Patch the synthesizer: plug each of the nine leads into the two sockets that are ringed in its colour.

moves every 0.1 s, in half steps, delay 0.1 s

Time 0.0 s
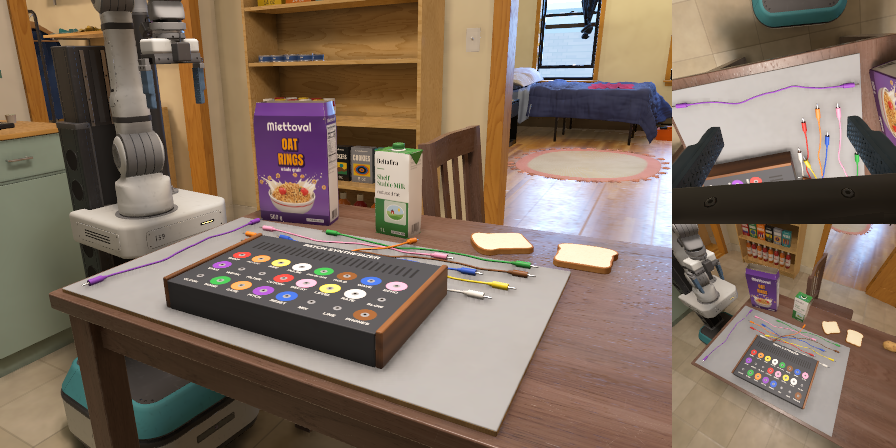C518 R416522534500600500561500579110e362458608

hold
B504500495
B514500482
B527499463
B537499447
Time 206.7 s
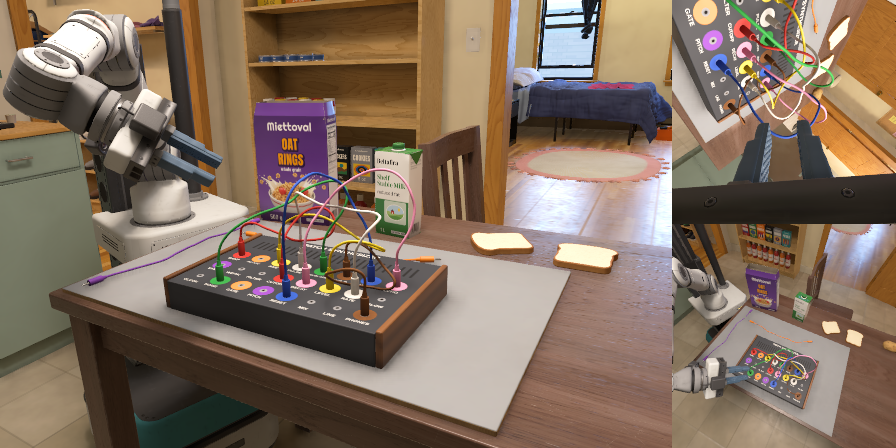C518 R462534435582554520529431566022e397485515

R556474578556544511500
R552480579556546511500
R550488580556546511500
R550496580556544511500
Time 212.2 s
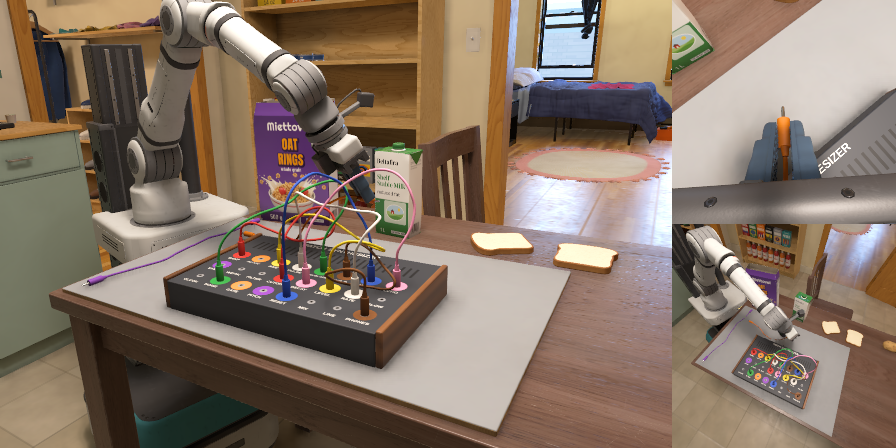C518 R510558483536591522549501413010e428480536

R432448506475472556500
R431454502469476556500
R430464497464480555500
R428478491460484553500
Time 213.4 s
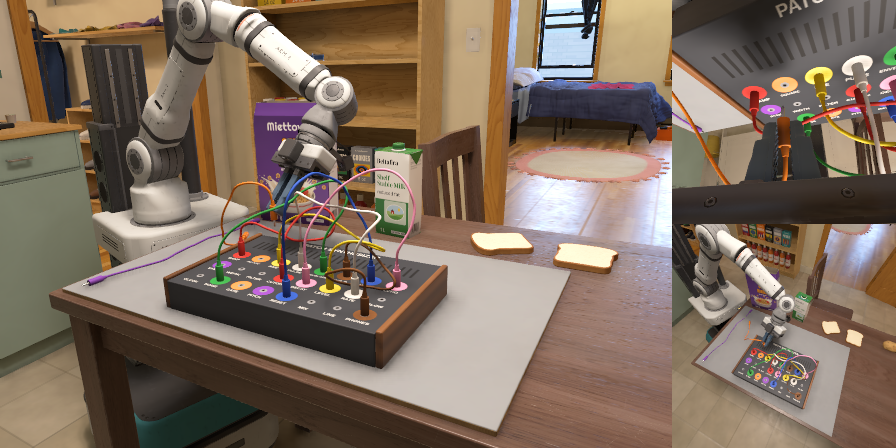C518 R469567470450574456567501426010e434480544

R481530484500500500500
R488516491
hold
hold
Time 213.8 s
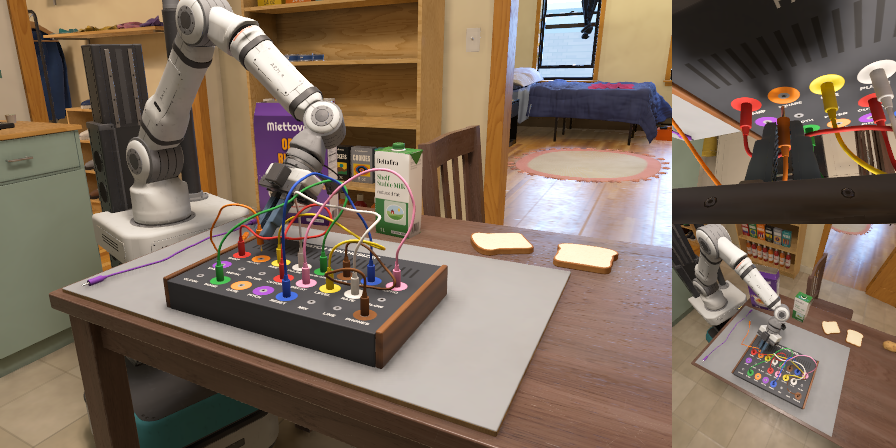C518 R466572466450574455567500426010e434481542

hold
hold
R500500500
R500502497
R502506496
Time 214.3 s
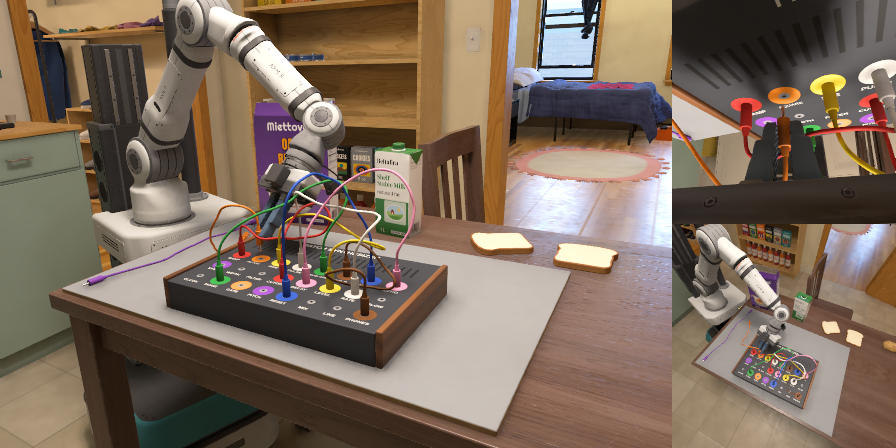C518 R466573466450574455567500426010e434481542

R500508497
R500510500
R500512500
R500512500
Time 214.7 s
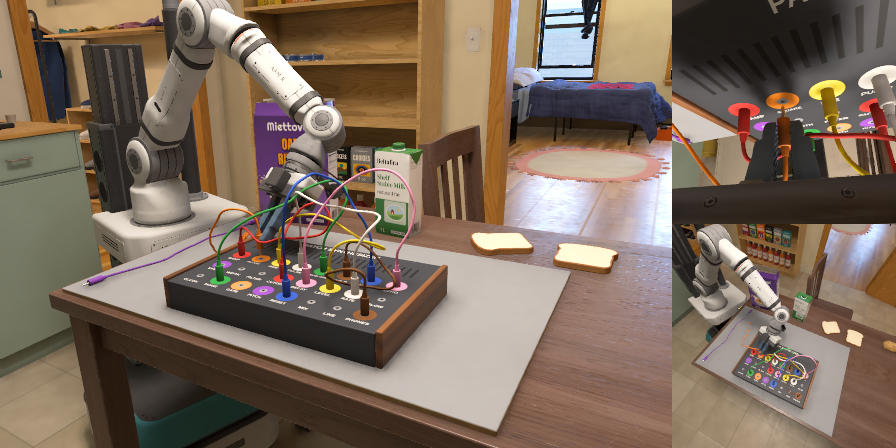C518 R466575466450574455567500426010e435482541

R500512500
R498510501
R500512500
R500514500
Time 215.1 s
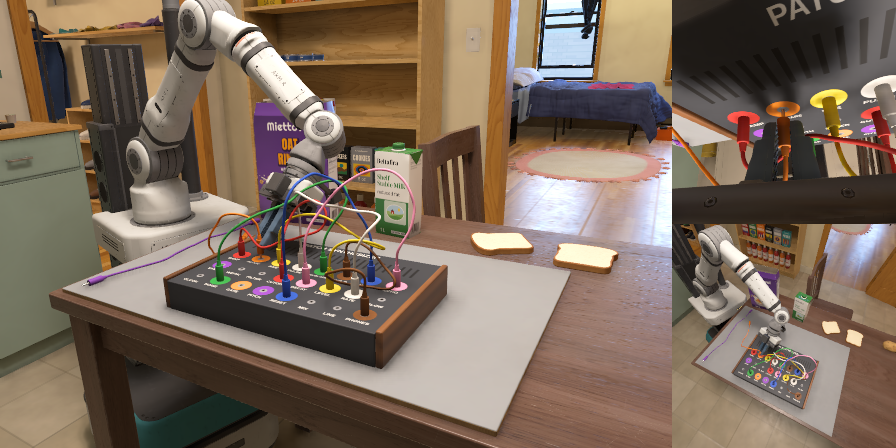C518 R466576466450574455567500426010e435482541

R500516500
R500516500
R500520500
R500522500
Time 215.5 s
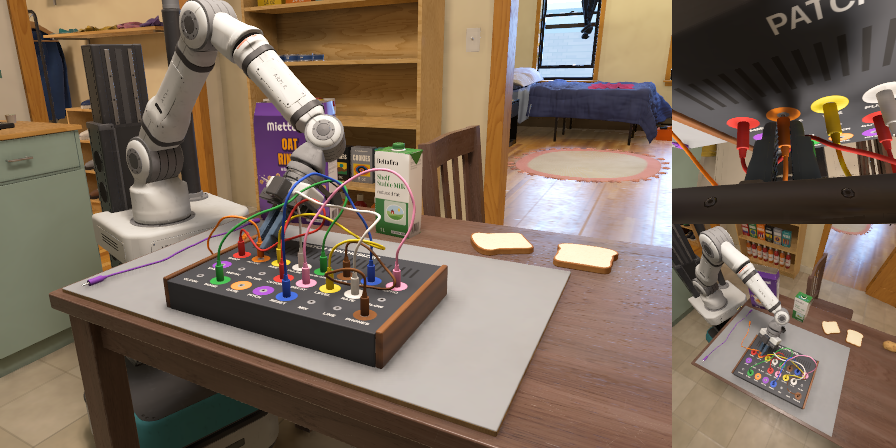C518 R466578466450573454567499426010e436483540

R500524500
R498522501
hold
R500518500
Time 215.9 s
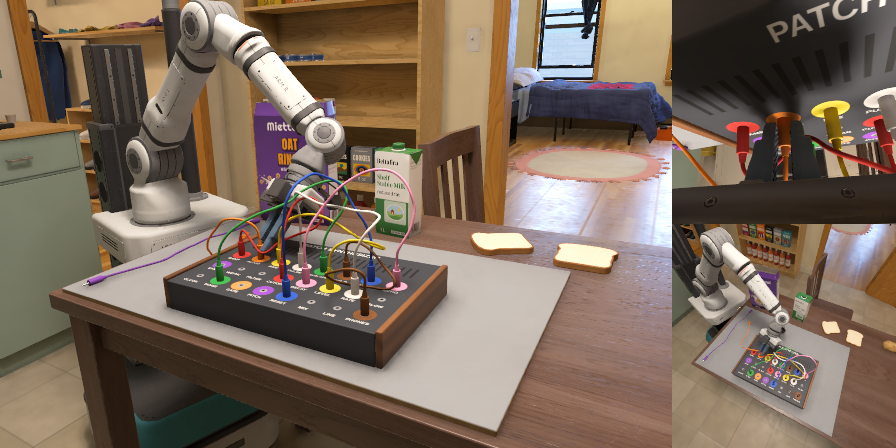C518 R466579466450573454567499426010e437484540

R500512500
R500508500
R500502500
R500498500
R500496500
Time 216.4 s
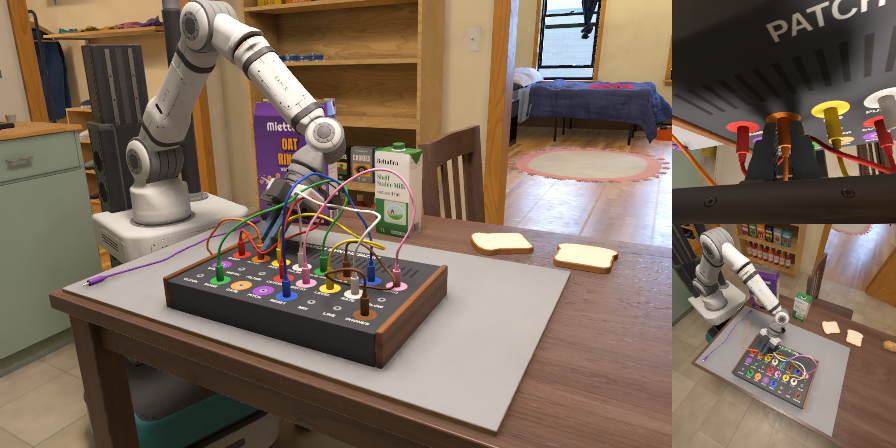C518 R466579466450574454567500426010e436483540

hold
hold
R500498500500500500512
hold
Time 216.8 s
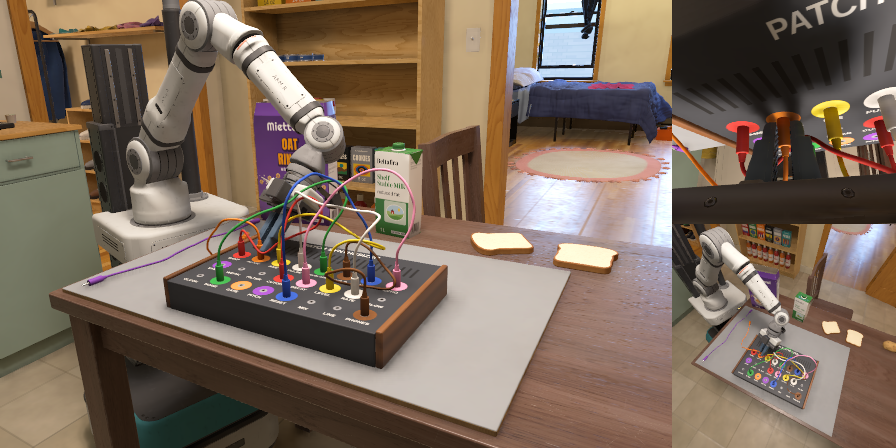C518 R466579466450574455567500426010e436483540

R500502500
R501502502
R505492506
R514474515
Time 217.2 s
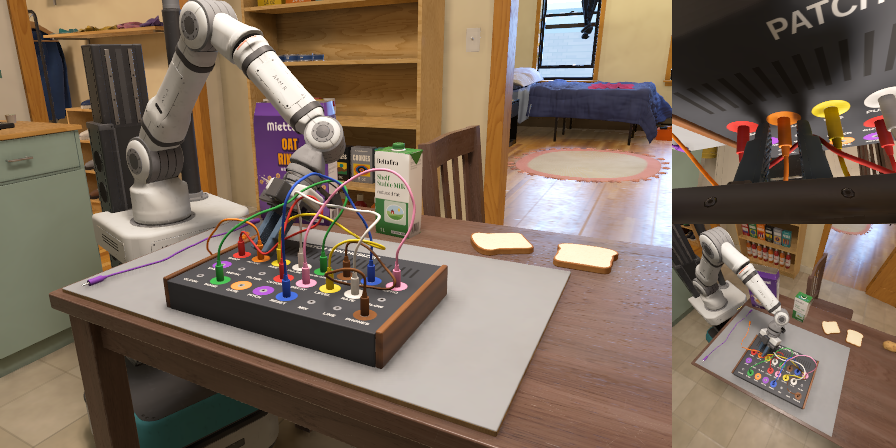C518 R466579466450574455567500426022e436483541

R532448529
R549426541503498498500
R560412553515494494500
R561408557528490487500
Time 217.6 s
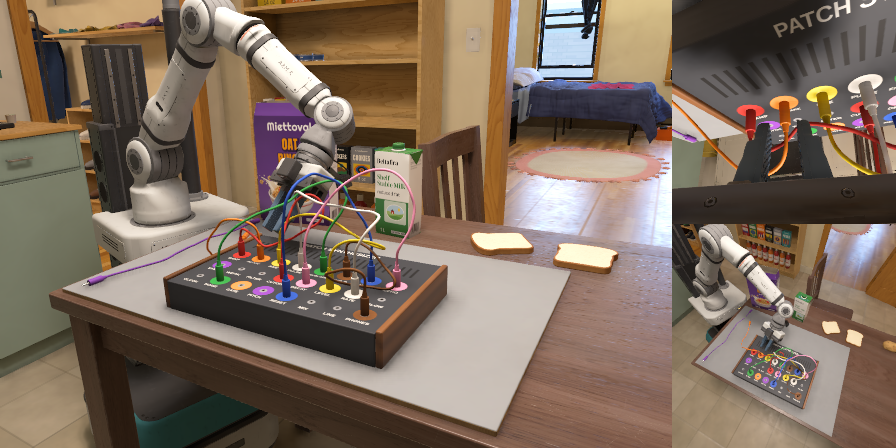C518 R474566473452576456568501427022e435479547

R552416556537486479500
R538432554540484477500
R506464558543484477500
R474494562546484475500
